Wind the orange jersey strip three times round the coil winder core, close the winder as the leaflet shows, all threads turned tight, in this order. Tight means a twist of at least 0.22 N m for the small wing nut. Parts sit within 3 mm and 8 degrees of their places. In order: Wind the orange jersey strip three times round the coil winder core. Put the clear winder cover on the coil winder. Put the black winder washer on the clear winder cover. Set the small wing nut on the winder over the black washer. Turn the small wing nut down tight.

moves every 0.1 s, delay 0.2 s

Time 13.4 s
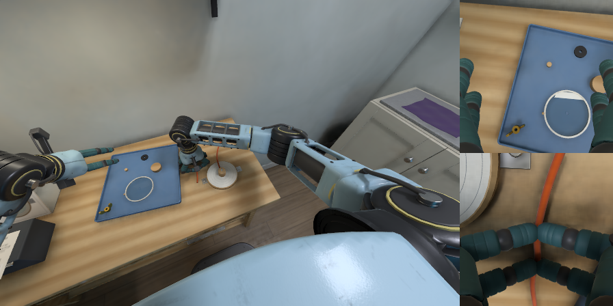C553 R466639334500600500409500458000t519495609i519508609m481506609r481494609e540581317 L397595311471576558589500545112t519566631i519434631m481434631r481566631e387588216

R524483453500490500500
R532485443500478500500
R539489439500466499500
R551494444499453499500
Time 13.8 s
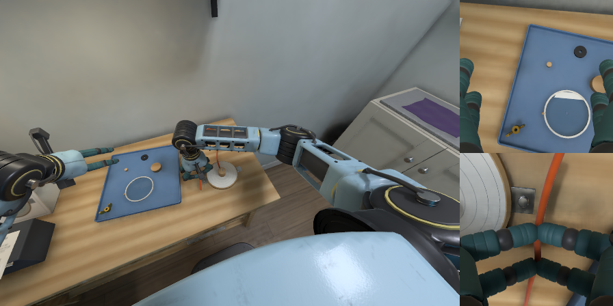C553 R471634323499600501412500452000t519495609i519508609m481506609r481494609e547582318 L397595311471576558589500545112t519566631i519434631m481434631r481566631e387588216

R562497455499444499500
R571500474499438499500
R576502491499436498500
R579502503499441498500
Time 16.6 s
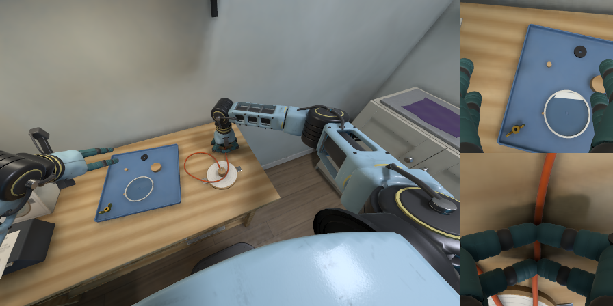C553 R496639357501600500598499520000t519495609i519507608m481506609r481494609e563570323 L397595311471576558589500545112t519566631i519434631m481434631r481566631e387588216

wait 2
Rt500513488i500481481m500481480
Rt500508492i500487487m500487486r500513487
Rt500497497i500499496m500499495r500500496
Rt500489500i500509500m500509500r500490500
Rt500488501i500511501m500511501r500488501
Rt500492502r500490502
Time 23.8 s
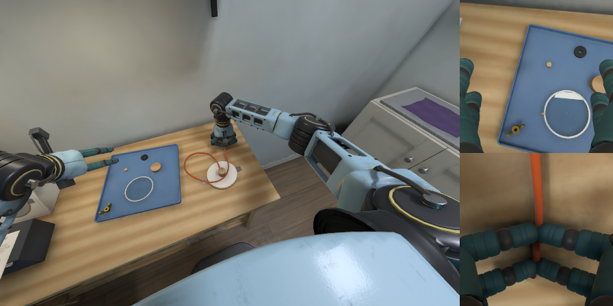C553 R495639367500600500401500486000t519494608i519508609m481506609r481493609e556576321 L397595311471576558589500545112t519566631i519434631m481434631r481566631e387588216

hold
R490497498500491500500
R477494497500480500500
R461491492500465500500
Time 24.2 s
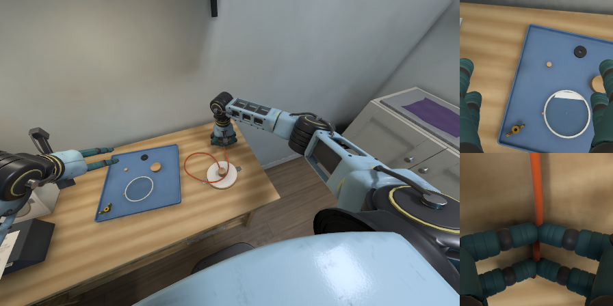C553 R494639367500600500401500486000t519494608i519508609m481506609r481493609e556576321 L397595311471576558589500545112t519566631i519434631m481434631r481566631e387588216

R449489485500453500500
R443488475500442500500
R443488465500436500500
R450491455500432500500
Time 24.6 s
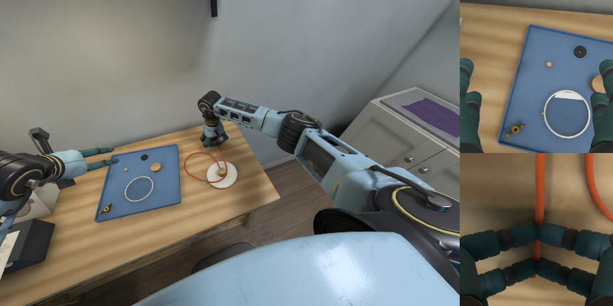C553 R482636364500600499414500449000t519494608i519508609m481506609r481493609e547574321 L397595311471576558589500545112t519566631i519434631m481434631r481566631e387588216

R460492448500430501500
R472494443500429501500
R482496440500429501500m500481480
R491497436500430500500
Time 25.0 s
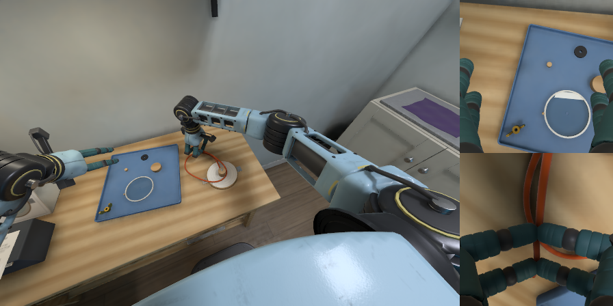C553 R466633350501600500472500404000t519494608i519508608m481506609r481494609e537572320 L397595311471576558589500545112t519566631i519434631m481434631r481566631e387588216

R497498432499430500500
R506499428499431500500
R515500426499432500500
R526500427499433499500
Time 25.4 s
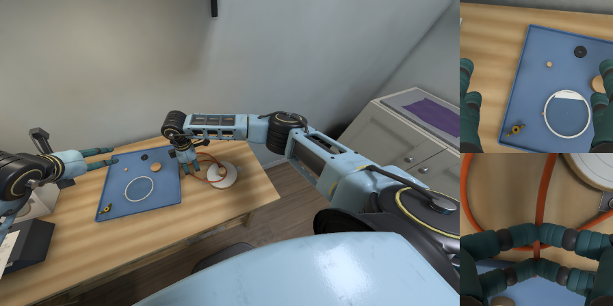C553 R462632330500600501548501412000t519494608i519507608m481506609r481494608e538573320 L397595311471576558589500545112t519566631i519434631m481434631r481566631e387588216

R536500429499436499500
R544501433499440499500
R550501437499444499500
R558501446499447499500i500481481
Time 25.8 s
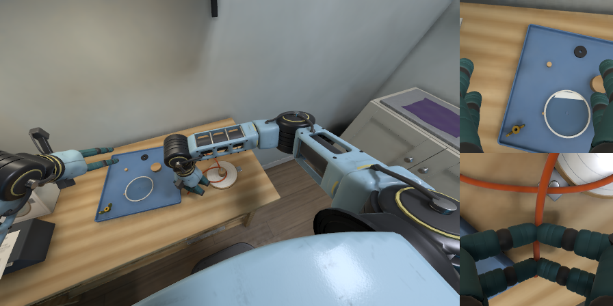C553 R470633307500600501595501467000t519494609i519507608m481506609r481494608e544573321 L397595311471576558589500545112t519566631i519434631m481434631r481566631e387588216

R566501456499449499500
R573502471498449498500
R577502485498449498500e567482497
R579503501496448497500e575475490
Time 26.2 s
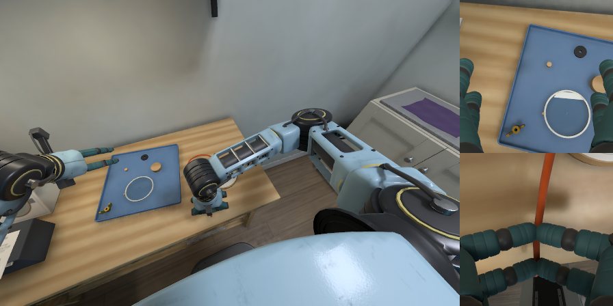C553 R488633291499600502596501526000t519494609i519507608m481506609r481494608e555572323 L397595311471576558589500545112t519566631i519434631m481434631r481566631e387588216

R578502513494448495500
R574502526493447496500
R569501536493447498500
R563501546498447502500
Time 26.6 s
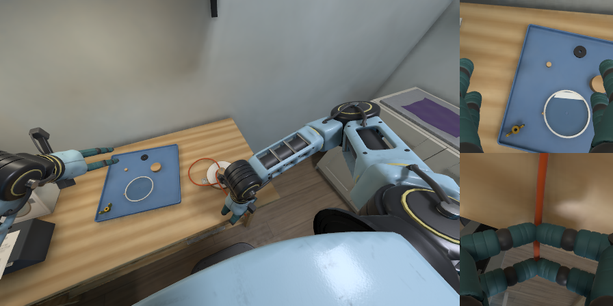C553 R512634291502600498566500575000t519494609i519506608m481506609r481495608e577565321 L397595311471576558589500545112t519566631i519434631m481434631r481566631e387588216

R557501553503447505500
R551501560505449505500
R546501565504453503500
R542500568503458501500
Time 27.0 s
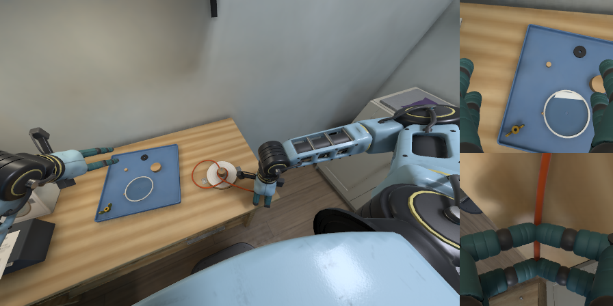C553 R531634305501600497513503599000t519494609i519506608m481506609r481495608e602557307 L397595311471576558589500545112t519566631i519434631m481434631r481566631e387588216

R539500570502463500500r500518481
R533500572501466499500
R524500574501469499500
R508500574501474499500e476496530
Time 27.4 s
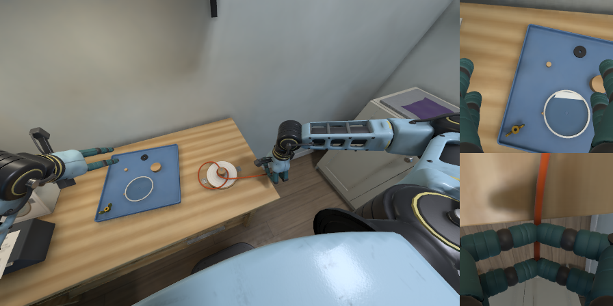C553 R544635327499600499467500594000t519495608i519506608m481506609r481495608e610555297 L397595311471576558589500545112t519566631i519434631m481434631r481566631e387588216

R491500574501480500500e464498539
R472500569
R456500562502496500500t500513488
R443501551
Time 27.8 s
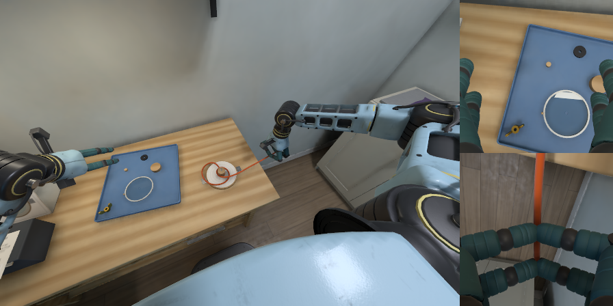C553 R547636351500600499442501582000t519495608i519506608m481506609r481495608e604554305 L396595311471576558589500545112t519566631i519434631m481434631r481566631e387588216

R433501541
R427503529501499500500
R423504519501498500500
R425505506501495500500
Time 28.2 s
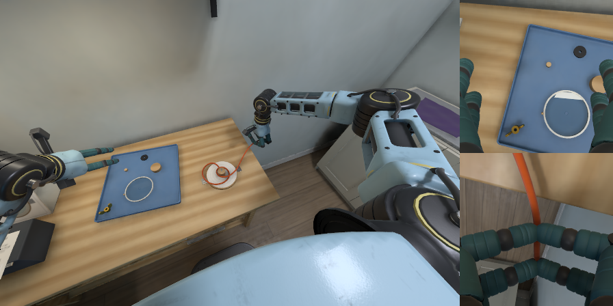C553 R530636368500600499441501581000t519495608i519506608m481506609r481495608e586556318 L397595311471576558589500545112t519566631i519434631m481434631r481566631e387588216

R429506496502493500500
R441505488502492501500m500481480
R454504486501493501500
R472503488501495501500
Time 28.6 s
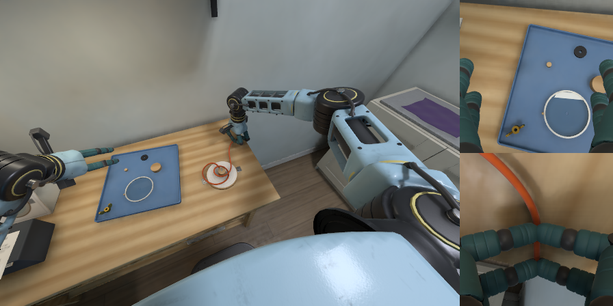C553 R507638371501600499436501577000t519495608i519506608m481506609r481495608e565559324 L397595311471576558589500545112t519566631i519434631m481434631r481566631e387588216

R486502493r500517482
hold
hold
hold
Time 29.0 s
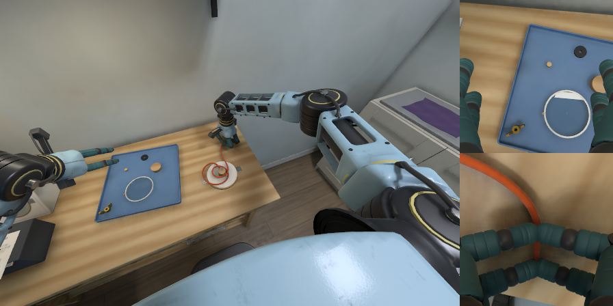C553 R498639368500600500432500574000t519495608i519506608m481505608r481496607e557560325 L397595311471576558589500545112t519566631i519434631m481434631r481566631e387588216

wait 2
Rm500482481
Rt500508492i500487487m500488487r500511488
Rt500497498i500499497m500501497r500498498
Rt500489501i500509501m500511501r500488502
Rt500488501i500512501m500512501r500488502
Ri500510502m500509502
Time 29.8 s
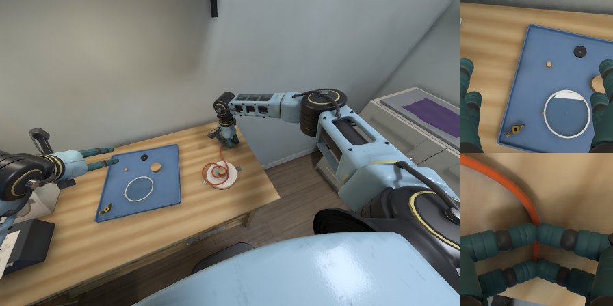C553 R497639367500600500432500573000t519493607i519506607m481507607r481494607e557560325 L397595311471576558589500545112t519566631i519434631m481434631r481566631e387588216

Rt500497501
hold
hold
R500495499
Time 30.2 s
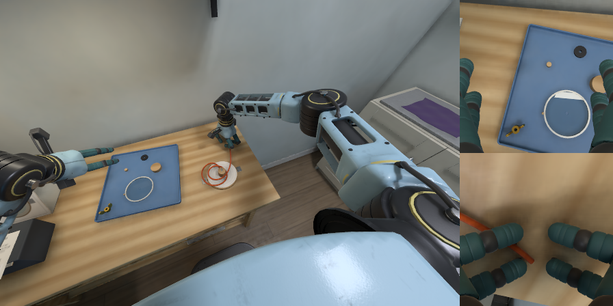C553 R497639367500600500432500573019t519483609i519517609m481516609r481483609e557560325 L397595311471576558589500545112t519566631i519434631m481434631r481566631e387588216

R501491499
R501487499
R501485499500503500500
R500487499500514500500e499492501
R500491500500530500500e497493501
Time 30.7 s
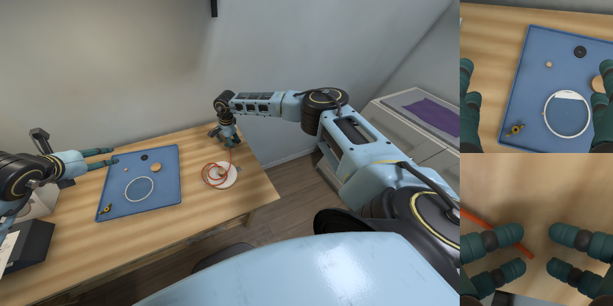C553 R497637367500600500432500573019t519483610i519517609m481517609r481483609e558559325 L397595311471576558589500545112t519566631i519434631m481434631r481566631e387588216

R500494500500548500500
R500496499500563500500
R500497499500572500500
R500498499500576500500
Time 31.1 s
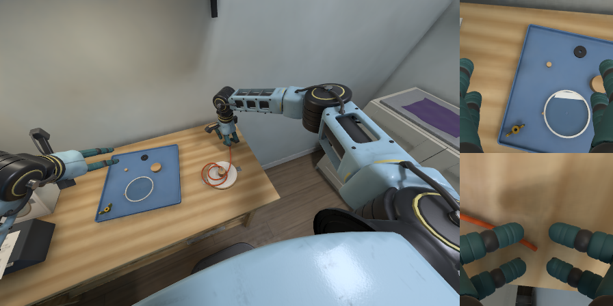C553 R497634368500600500454500589019t519483610i519517609m481517609r481483609e558557326 L397595311471576558589500545112t519566631i519434631m481434631r481566631e387588216

R500498499500577500500
R500499499500577500500
R500499499500577500500
R500500499500577500500e497497500
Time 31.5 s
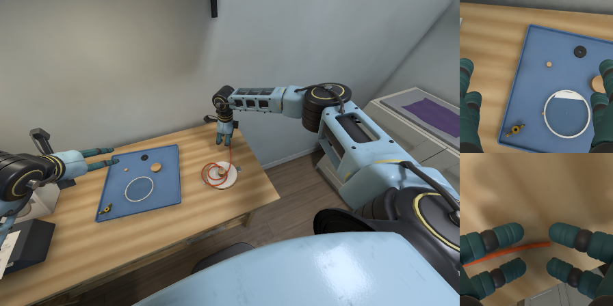C553 R497633368500600500533500594019t519483610i519517609m481517609r481483609e558557326 L397595311471576558589500545112t519566631i519434631m481434631r481566631e387588216

R500500499501578500500
R500499499501578500500
R500499499501577500500
R500499499500577500500
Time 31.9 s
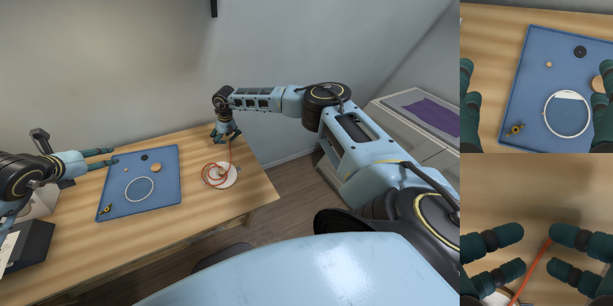C553 R497633368500600500593500537019t519483610i519517609m481517609r481483609e557557326 L397595311471576558589500545112t519566631i519434631m481434631r481566631e387588216

R500500499500577500500
R500500499500578500500
R500500499500578500500
R500499499500578500500
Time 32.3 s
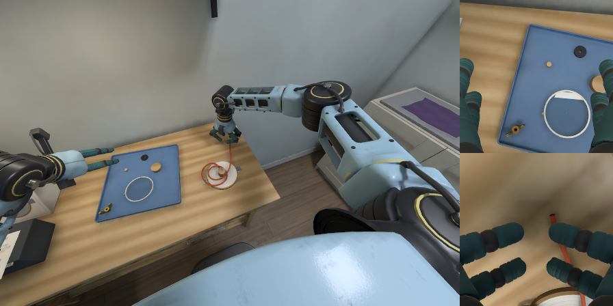C553 R497633368500600500589500454019t519483610i519517609m481517609r481483609e557556326 L397595311471576558589500545112t519566631i519434631m481434631r481566631e387588216

R500499499500577500500
R500499499500577500500e497497500
R500499499500577500500
R500499499500578500500
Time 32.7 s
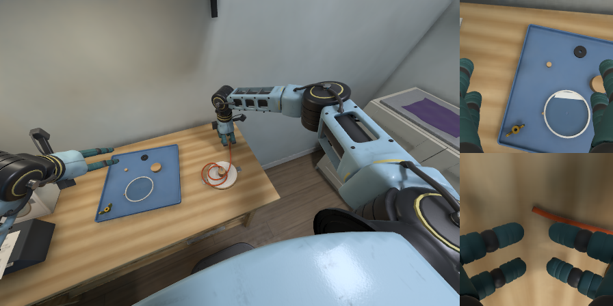C553 R496633368500600500522500403019t519483610i519517609m481517609r481483609e557556326 L397595311471576558589500545112t519566631i519434631m481434631r481566631e387588216

R500499499500578500500
R500499499500576500500
R500500499500568500500
R500500499500556500500
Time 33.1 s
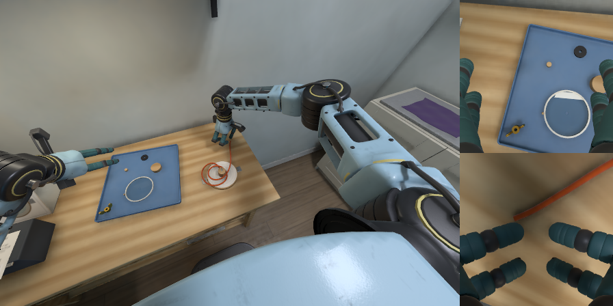C553 R496633367500600500441500420019t519483610i519517609m481517609r481483609e556555326 L397595311471576558589500545112t519566631i519434631m481434631r481566631e387588216

R500500500500537500500
hold
R501499499
hold
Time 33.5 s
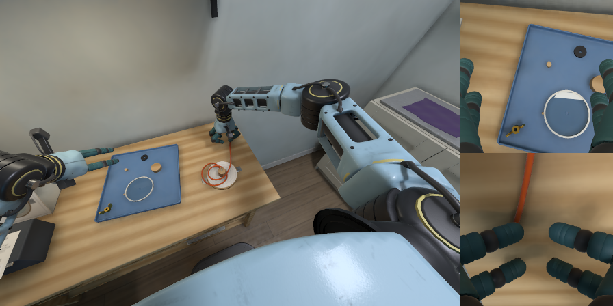C553 R496633367500600500404500473019t519483610i519517609m481517609r481483609e556555326 L397595311471576558589500545112t519566631i519434631m481434631r481566631e387588216

hold
hold
R507503490500505500500
R513508481500510500500
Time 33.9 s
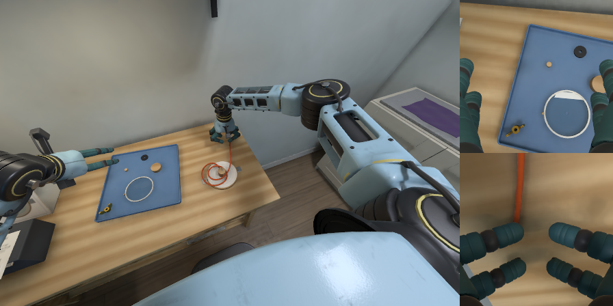C553 R496633367500600500402500480019t519483610i519517609m481517609r481483609e556555326 L397595311471576558589500545112t519566631i519434631m481434631r481566631e387588216

R518513474500513500500
R519516473500513500500e522498498
R514517480500510500500e515502498
R508515488e505503499
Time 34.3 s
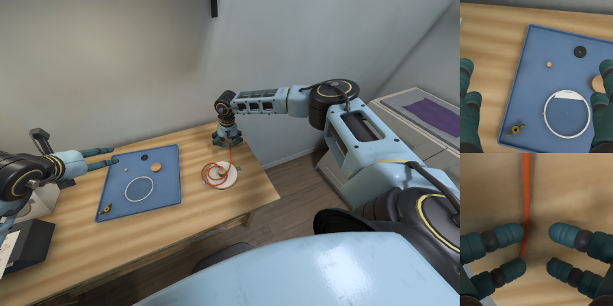C553 R499636362500600500401500490019t519483610i519517609m481517609r481483609e561555326 L397595311471576558589500545112t519566631i519434631m481434631r481566631e387588216

R503510495
hold
hold
hold
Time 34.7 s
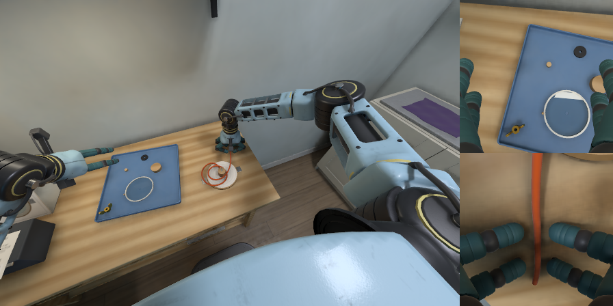C553 R502641358500600500400500496018t519483609i519517609m481517609r481483609e564556325 L397595311471576558589500545112t519566631i519434631m481434631r481566631e387588216

hold
Rt500505500i500495500m500495500r500505500
hold
Rt500505500i500495500m500495500r500505500
Rt500505500i500495500m500495500r500505500
Rt500505500i500496500m500495500r500505500
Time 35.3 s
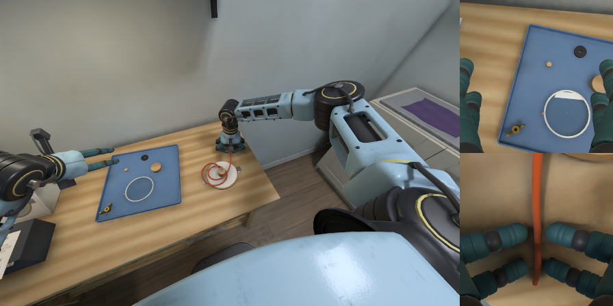C553 R502641358500600500400500496012t519487609i519514609m481514609r481486609e564556325 L397595311471576558589500545112t519566631i519434631m481434631r481566631e387588216

Rt500505501i500496501m500496501r500504501
Rt500505501i500496501m500496501r500504501
Rt500505500i500495500m500495500r500505500
Rt500500499i500500499m500494499r500506499
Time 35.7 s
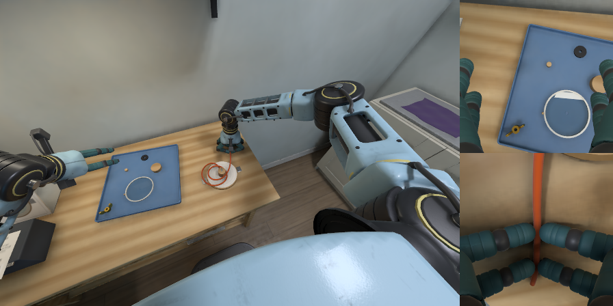C553 R502641358500600500400500496002t519492609i519510609m481509609r481491609e564556325 L397595311471576558589500545112t519566631i519434631m481434631r481566631e387588216

Rt500502498i500498498m500498498r500502498
Rt500507494i500489492m500490492r500510492
Rt500513489i500482485m500483484r500517484
Rt500515486i500478479m500479478r500521478
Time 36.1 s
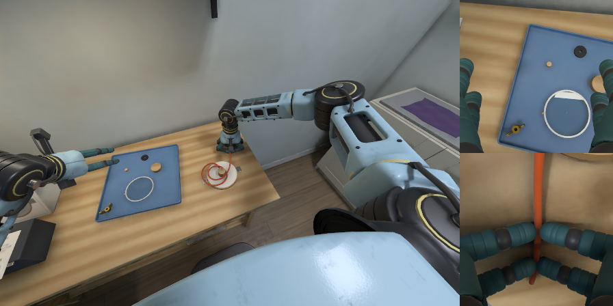C553 R502641359500600500400500496001t519493610i519510610m481507610r481492610e564556325 L397595311471576558589500545112t519566631i519434631m481434631r481566631e387588216

Rm500480479
Ri500480480
Rr500520480
R501501499
hold
R501499499
R501495499
R501494499
R500494500
hold
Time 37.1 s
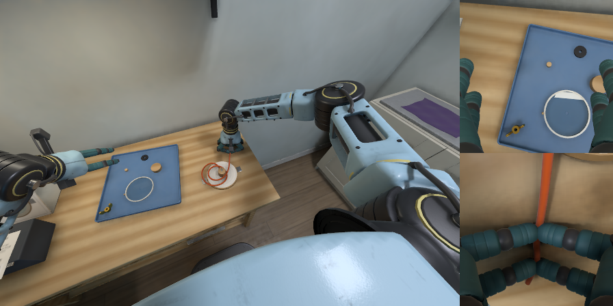C553 R502641358500600500400500496000t519495609i519508609m481506609r481493609e564556325 L397595311471576558589500545112t519566631i519434631m481434631r481566631e387588216

hold
hold
R501499499
hold
